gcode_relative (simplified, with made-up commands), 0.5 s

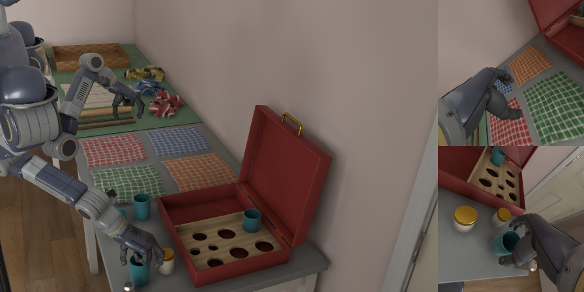R 307 -234 71, 0 0 -100, 94 -34 0, 77, tips 15 1 125, 24 93 126, 6 93 125, -10 40 66, -21 39 60. L 406 329 262, 0 0 -100, -100 0 0, 69, tips 14 -5 124, 24 -88 126, 7 -89 125, -10 -40 66, -21 -39 60. Base. Camera 95 -1173 952, 37 80 -47, 92 -39 5

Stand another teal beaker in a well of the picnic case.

T1 G91 G1 X0.0 Y0.0 Z0.0 A0.0 B0.0 C0.0 S66.2
T1 M100 (thumb) -0.1 5.1 0.2
T1 M100 (index) -0.1 -6.0 0.0
T1 M100 (middle) 0.5 -7.5 0.0
